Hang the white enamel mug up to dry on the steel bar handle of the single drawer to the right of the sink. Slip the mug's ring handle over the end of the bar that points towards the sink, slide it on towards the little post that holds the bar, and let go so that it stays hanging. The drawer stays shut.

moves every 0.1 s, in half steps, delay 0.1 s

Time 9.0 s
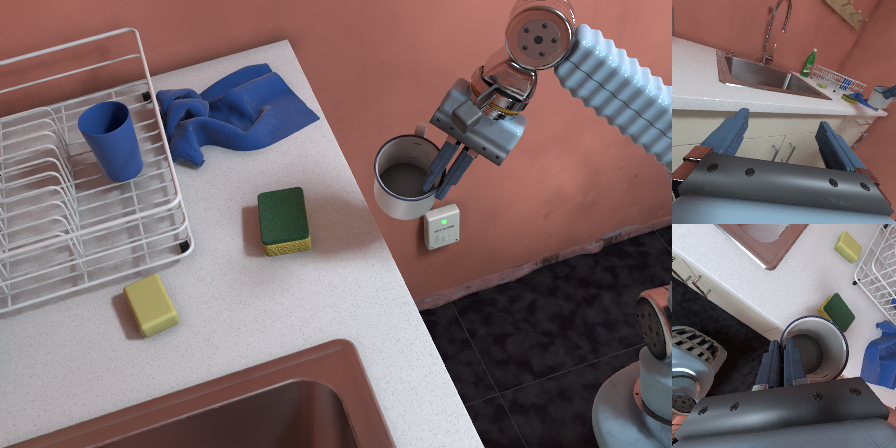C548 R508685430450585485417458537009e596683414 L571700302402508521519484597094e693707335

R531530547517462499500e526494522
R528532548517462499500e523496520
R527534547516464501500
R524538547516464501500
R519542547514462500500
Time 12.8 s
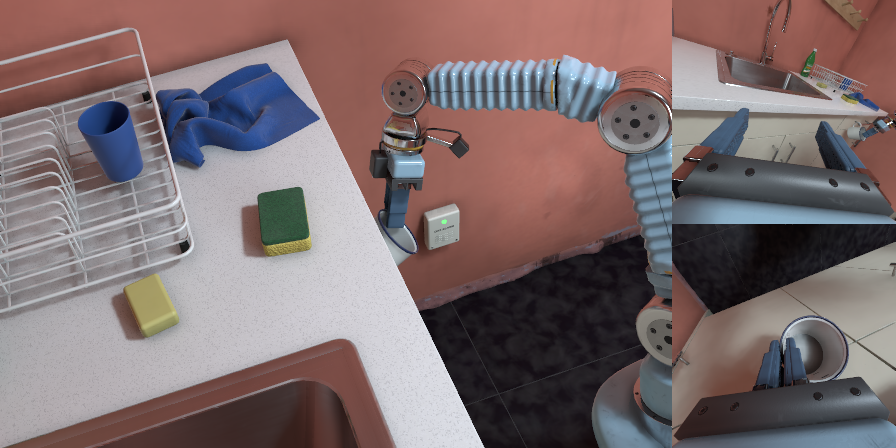C548 R493750474483593468521472406009e578692466 L571700302402508521519484597094e693707335

hold
hold
R499496504498498499500
R497498508497496498500
R496500514495496497500
R493500517498496496500
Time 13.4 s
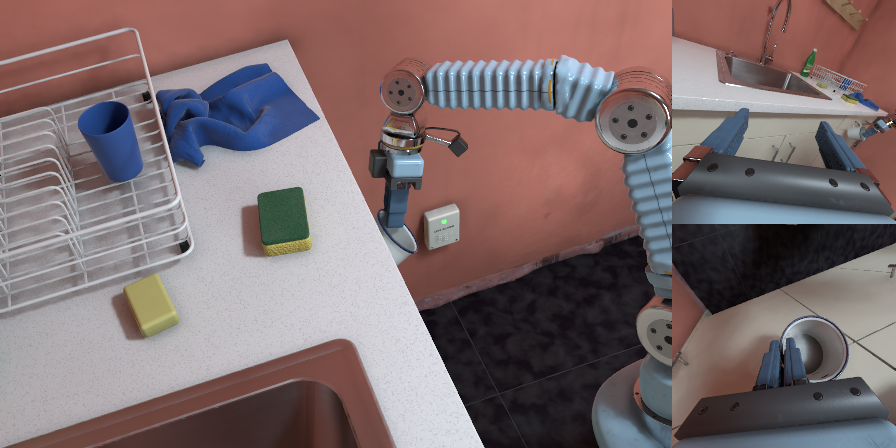C548 R492750475485593467522470407009e576693468 L571700302402508521519484597094e693707335

R494498520
R494496520
R496496521499500502500
R494498520498500503500
R493504514496500509500
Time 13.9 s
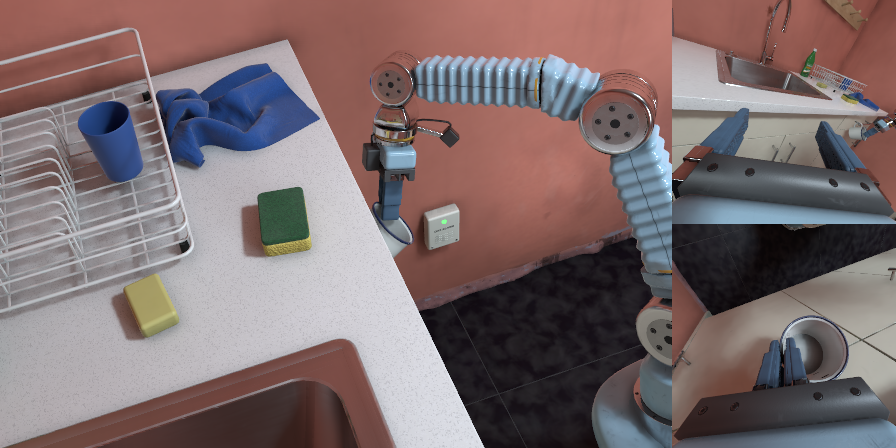C548 R491751480486593466523469408009e573696471 L571700302402508521519484597094e693707335

R493510507496500514500
R493512503494500516500
R494512501496502514500
R496508502496502509500
R499502502497502508500
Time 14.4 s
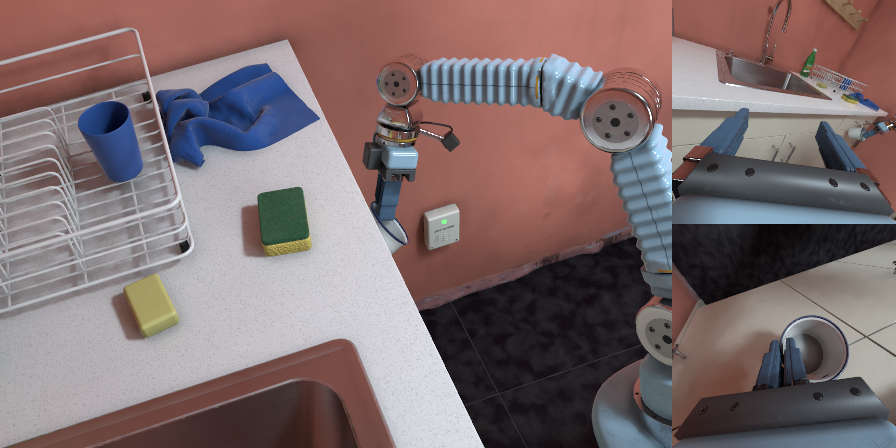C548 R488754481476589462527468409009e575695471 L571700302402508521519484597094e693707335

R501502503
hold
hold
R502496501500500500500
hold
hold
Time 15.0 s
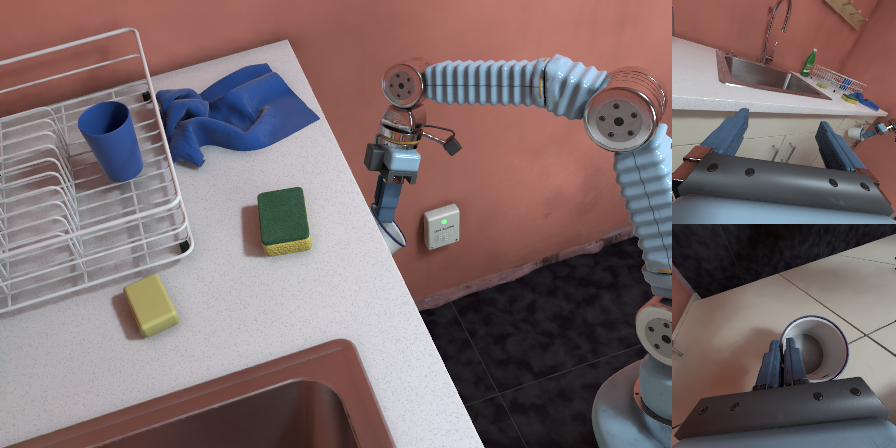C548 R488754481474588461529469409009e576695471 L571700302402508521519484597094e693707335

hold
R500496500500500500500
hold
hold
R503496499
R503496499500500500531
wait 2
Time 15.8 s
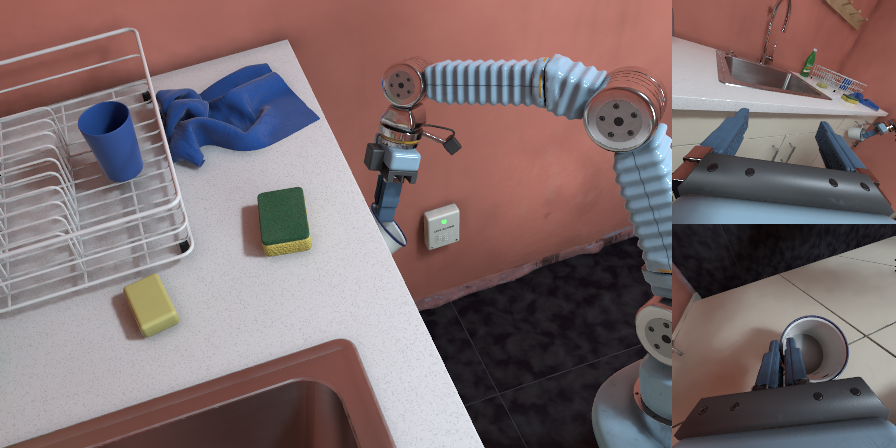C548 R488754481474589461529469409024e576695471 L571700302402508521519484597094e693707335

hold
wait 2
R503496499500502500500
R508488506499504497500
R518478512
R529464517
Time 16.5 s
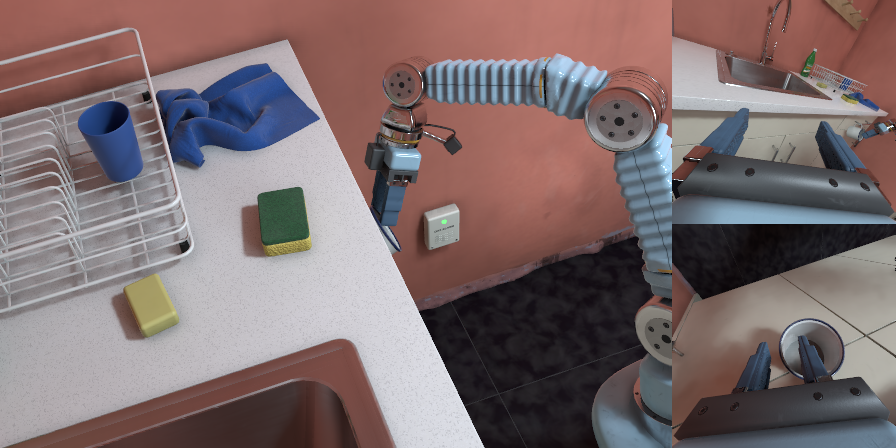C548 R489753482475589461527468409040e576694470 L571700302402508521519484597094e693707335

R540452519502500501506
R551440524
R557436526500500500520
R558440524
R552448520500500500508
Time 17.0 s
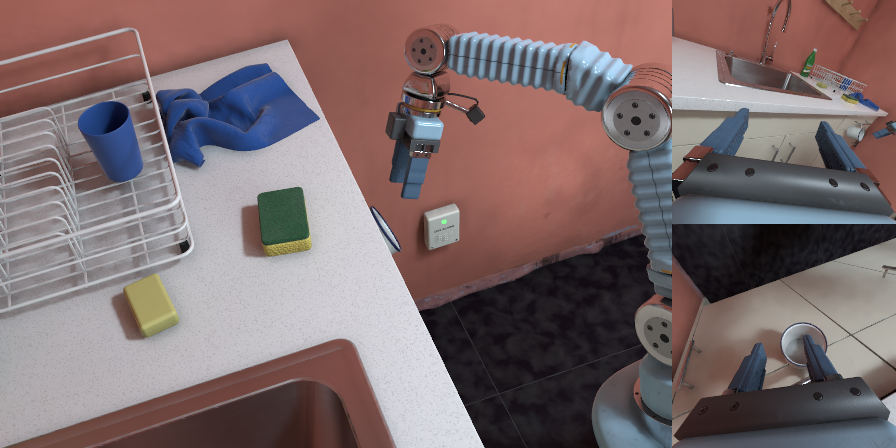C548 R501740488474589462527469409064e583690466 L571700302402508521519484597094e693707335

R540460515
R529470510
R516484506
hold
hold
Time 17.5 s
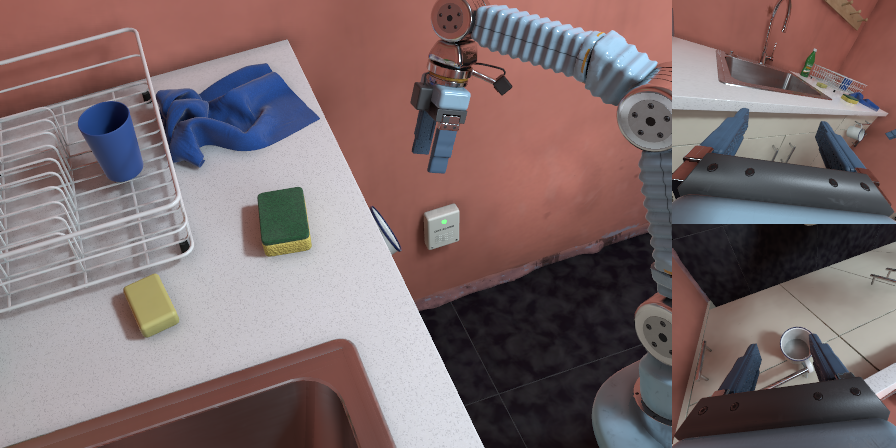C548 R508733491474589462527469409068e586689464 L571700302402508521519484597094e693707335

hold
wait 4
R503496499
hold
hold
hold
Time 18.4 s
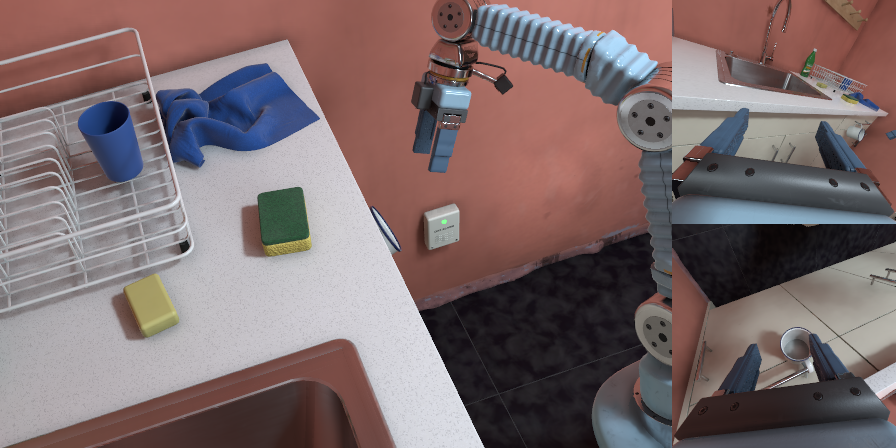C548 R509733491474589462527469409068e586689464 L571700302402508521519484597094e693707335

hold
hold
hold
hold
hold
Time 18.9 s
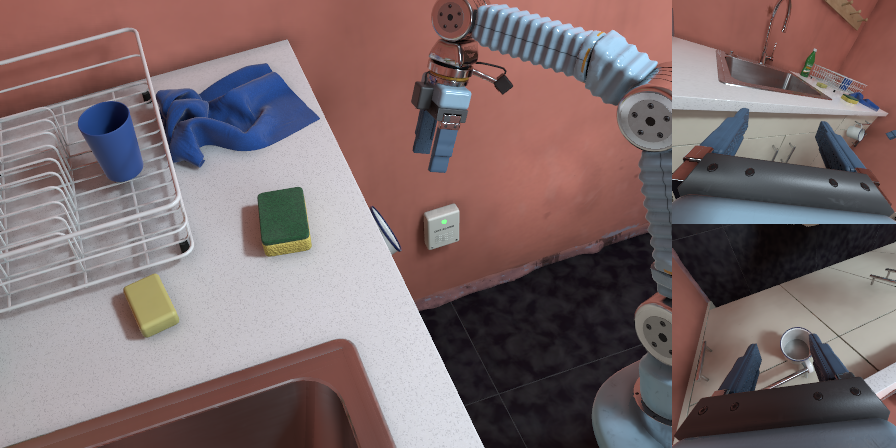C548 R509733491474589462527469409068e586689464 L571700302402508521519484597094e693707335

done
